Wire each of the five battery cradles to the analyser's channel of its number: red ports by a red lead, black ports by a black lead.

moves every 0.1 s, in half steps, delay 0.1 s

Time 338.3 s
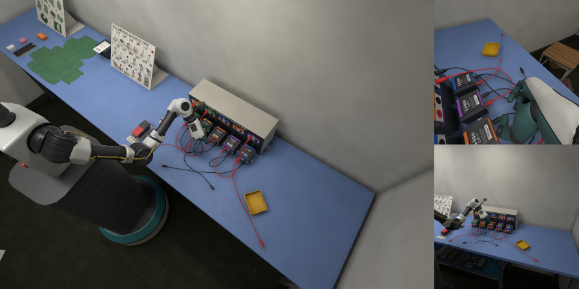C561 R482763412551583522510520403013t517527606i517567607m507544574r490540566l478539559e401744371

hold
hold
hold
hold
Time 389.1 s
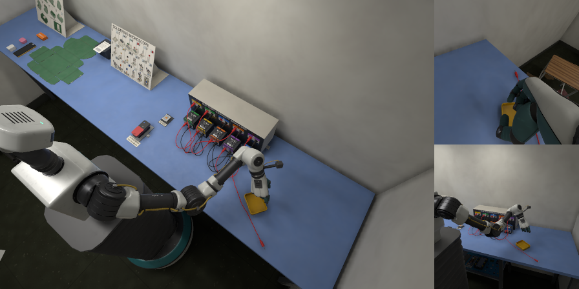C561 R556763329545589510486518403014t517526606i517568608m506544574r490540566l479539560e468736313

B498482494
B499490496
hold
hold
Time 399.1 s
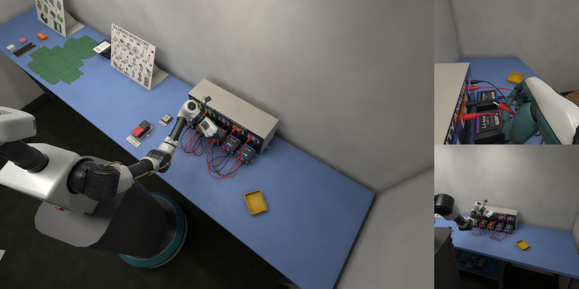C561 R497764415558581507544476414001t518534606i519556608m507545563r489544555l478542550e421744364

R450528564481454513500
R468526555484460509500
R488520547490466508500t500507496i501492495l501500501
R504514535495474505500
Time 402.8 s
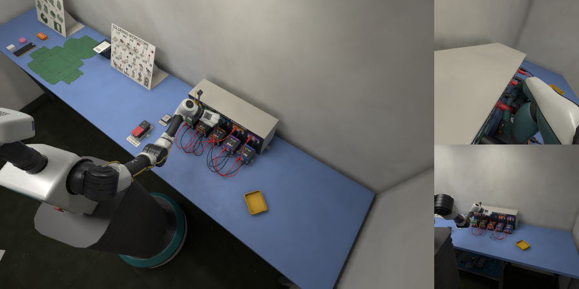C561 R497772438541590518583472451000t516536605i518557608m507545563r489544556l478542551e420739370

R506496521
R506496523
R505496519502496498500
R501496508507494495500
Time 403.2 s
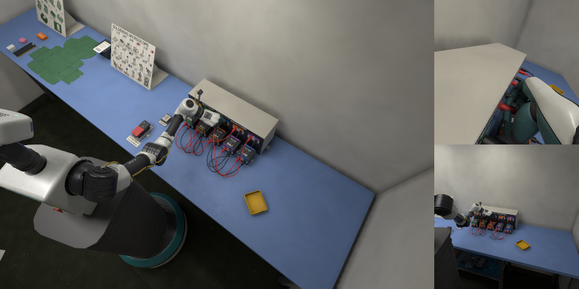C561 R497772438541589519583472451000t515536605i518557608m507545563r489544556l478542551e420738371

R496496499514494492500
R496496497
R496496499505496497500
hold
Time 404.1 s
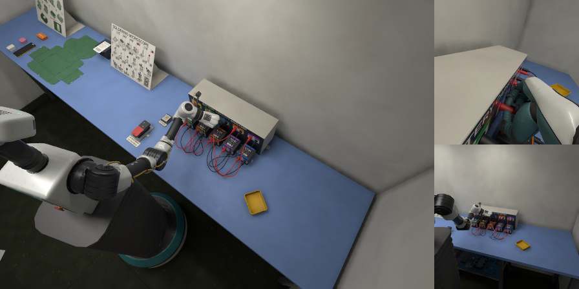C561 R497772438544586526583472452001t516535606i518557609m507545563r489544556l478542551e419743366

R498498500t500495501i500505500
Rt501492501i499508499m500499505r500498503l500498504
Rt501496500m500499506r501496504l500499503
Ri499503499m500500506r500499504l501498506
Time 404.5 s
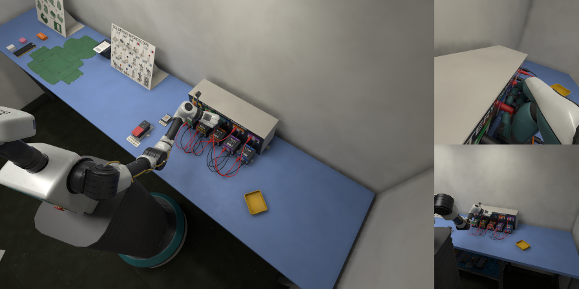C561 R497772438543586526583472452010t516529607i518564608m507544565r490542557l478540553e419743366

R494492497t501501500m500500506r500498504l501499504
R488480490i500499500m500500505r500500506l500500503
R476466484m500499504l500500502
R468454474r500500502
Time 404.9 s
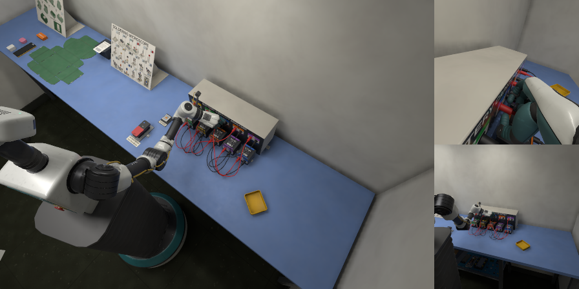C561 R496770437543586526583473452011t517529606i517566608m507544572r490540564l478540557e418745365

R463444467r500500501l501500501
R457440456m500500501r500500501l501500501
R453436445
R450436436
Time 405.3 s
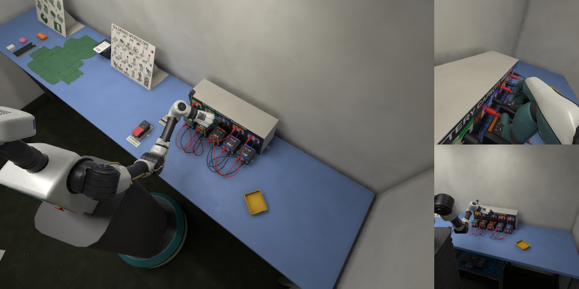C561 R488759430543586526583473452010t517529607i517565608m507543574r490540566l479539559e413750359

R452436437
R457444446
R467456458
R480474476
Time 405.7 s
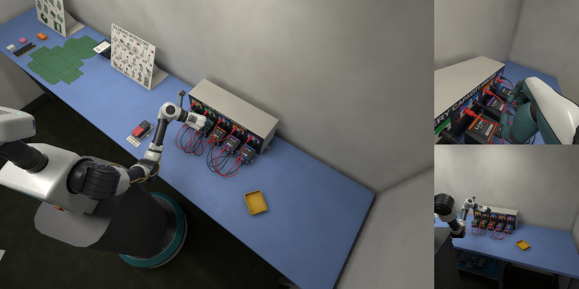C561 R479748418543586526583473452010t517529606i517565608m507543574r490540566l479539559e407753355

hold
hold
hold
hold
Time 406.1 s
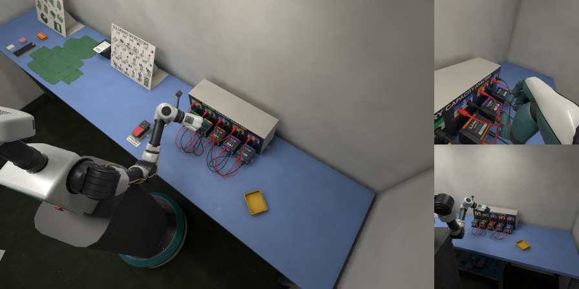C561 R478746416543586526583473452010t517529606i517565608m507543574r490540566l479539559e406754355

hold
hold
hold
hold
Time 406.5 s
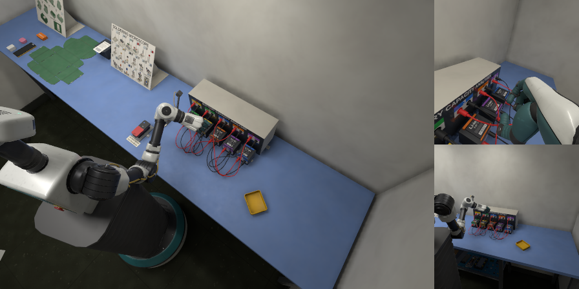C561 R478746416544586526583472452010t517529606i517565608m507543574r490540566l479539559e406754355

hold
hold
hold
hold
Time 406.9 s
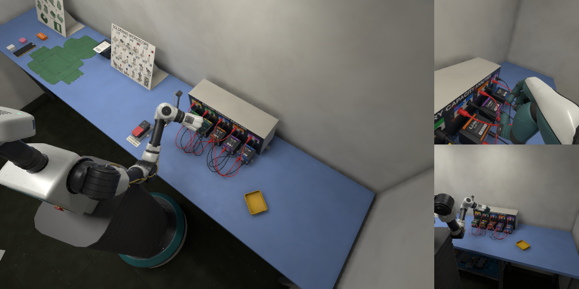C561 R478746416543586526583472452010t517529606i517565608m507543574r490540566l479539559e406754355

done
